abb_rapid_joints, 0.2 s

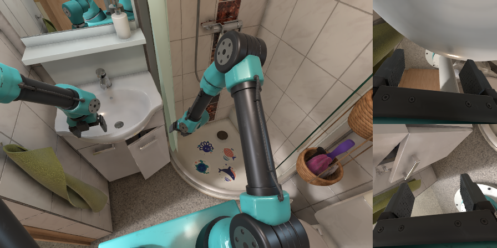R joints 1 56 121 -31 -19 42, 584 -134 702, 32 47 -82, -16 -83 -54, 79. L joints -6 34 118 -36 35 37, 563 241 892, 0 0 -100, 0 -100 0, 94. Camera 41 -21 1493, 58 -17 -80, -28 -96 0
T_ROB_R: MoveAbsJ [0.5,56.0,121.4,-31.2,-18.7,42.2], vmax, fine, tool0;
T_ROB_R: g_MoveTo 79.0;
T_ROB_L: MoveAbsJ [-5.5,33.7,118.4,-36.0,35.4,36.5], vmax, fine, tool0;
T_ROB_L: g_MoveTo 94.0;

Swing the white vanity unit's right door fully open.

T_ROB_R: MoveAbsJ [1.1,60.8,123.5,-33.3,-31.5,46.6], vmax, fine, tool0;
T_ROB_R: g_MoveTo 75.0;
